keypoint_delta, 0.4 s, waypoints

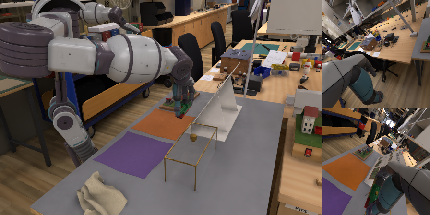R 76 447 928, 0 100 0, 43 0 90, 92, tips 22 2 154, 33 115 155, 9 114 155. L -207 378 1847, 0 100 0, -90 0 -44, 35, tips 21 -20 153, 21 -96 155, 9 -54 93. Base. Camera 1506, -1 44 90, 100 3 0

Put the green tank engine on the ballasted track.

R465517658500499517496499486t499509500i500496501m500495500 L500500500500501500500501500t500500500i500500500m500500499 B500500500
